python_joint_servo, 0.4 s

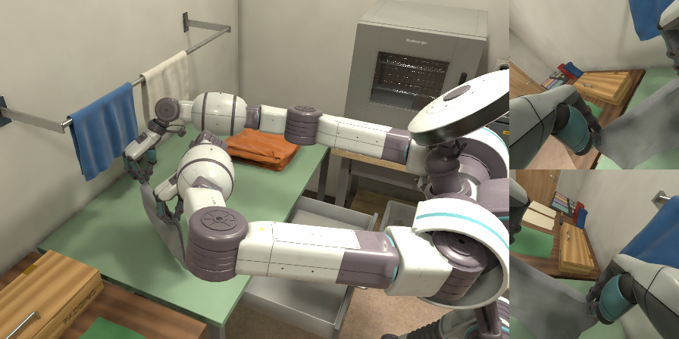R joints 111 8 -76 32 103 -61 -41, 1011 33 1071, 4 7 -100, 51 85 9, 0, tips 20 40 153, 31 59 154, 7 60 154. L joints 123 30 -102 94 62 -104 119, 809 154 1066, 3 6 -100, -52 -85 -7, 0, tips 21 -40 153, 29 -60 154, 6 -58 153. Torso joints 469. Base. Camera 171 952 1938, 34 -75 -57, -91 -42 1
right.servo_j([1.937, 0.133, -1.325, 0.565, 1.796, -1.062, -0.716])
right.gripper.move(0.000)
right.move_thumb(0.020, 0.040, 0.153)
right.move_index(0.031, 0.059, 0.154)
right.move_middle(0.007, 0.060, 0.154)
left.servo_j([2.152, 0.531, -1.778, 1.646, 1.085, -1.815, 2.077])
left.gripper.move(0.000)
left.move_thumb(0.021, -0.040, 0.153)
left.move_index(0.029, -0.060, 0.154)
left.move_middle(0.006, -0.058, 0.153)
torso.move(0.469)
base.move(0.000, 0.000, 0.000)

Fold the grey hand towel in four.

right.servo_j([1.959, 0.061, -1.299, 0.432, 1.804, -1.068, -0.774])
right.move_thumb(0.024, 0.073, 0.141)
right.move_index(0.028, 0.041, 0.145)
right.move_middle(0.007, 0.051, 0.149)
left.servo_j([2.168, 0.535, -1.782, 1.623, 1.057, -1.806, 2.031])
left.move_thumb(0.025, -0.071, 0.141)
left.move_index(0.029, -0.041, 0.145)
left.move_middle(0.007, -0.051, 0.149)
